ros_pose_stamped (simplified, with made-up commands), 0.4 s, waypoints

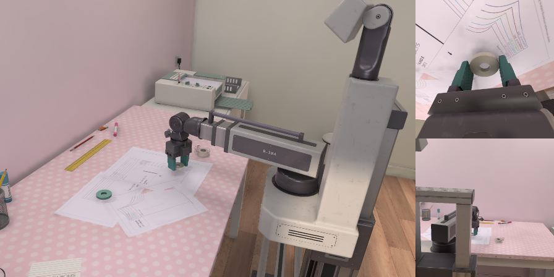R 507 -113 42, 0 0 -100, -55 -83 0, 53. Camera 144 1109 724, 18 -90 -40, -97 -23 8
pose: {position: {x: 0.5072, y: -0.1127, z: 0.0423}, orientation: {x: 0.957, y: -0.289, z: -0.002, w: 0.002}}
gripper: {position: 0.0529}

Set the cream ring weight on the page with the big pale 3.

pose: {position: {x: 0.5072, y: -0.1127, z: 0.0158}, orientation: {x: 0.957, y: -0.289, z: -0.002, w: 0.002}}
gripper: {position: 0.0446}
